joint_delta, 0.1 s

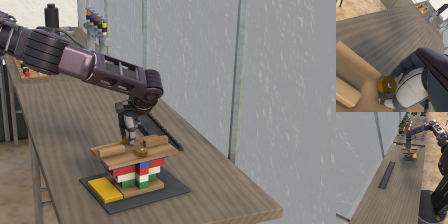R joints 35 94 -59 89 -46 70 76, 320 -426 124, 0 0 -100, 12 99 0, 14, tips 13 20 105, 12 58 106, 5 36 62, -8 34 55, -18 33 50. Torso joints 708. Base. Camera -357 -1494 676, 57 75 -35, 80 -60 2

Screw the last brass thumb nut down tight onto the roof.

R479549471550554377573486t503525491i504476490m500500498r500500498l500500498 B500500500
